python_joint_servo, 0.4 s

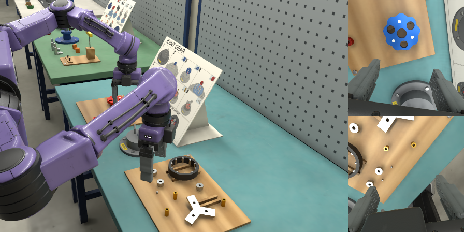R joints 152 87 39 119 55 123 -149, 402 -388 991, 0 0 -100, -67 -74 0, 94. L joints 109 25 74 97 -45 -96 -18, 483 43 949, 1 -1 -100, 90 -43 1, 81. Torso joints 710. Base. Camera 134 -986 1490, 41 77 -48, 90 -44 6
right.servo_j([2.657, 1.520, 0.689, 2.081, 0.968, 2.146, -2.598])
right.gripper.move(0.094)
left.servo_j([1.899, 0.433, 1.288, 1.692, -0.787, -1.669, -0.315])
left.gripper.move(0.081)
torso.move(0.710)
base.move(0.000, 0.000, 0.000)

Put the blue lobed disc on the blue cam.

right.servo_j([2.657, 1.520, 0.689, 2.081, 0.967, 2.147, -2.598])
left.servo_j([1.837, 0.576, 1.241, 1.771, -0.904, -1.608, -0.372])
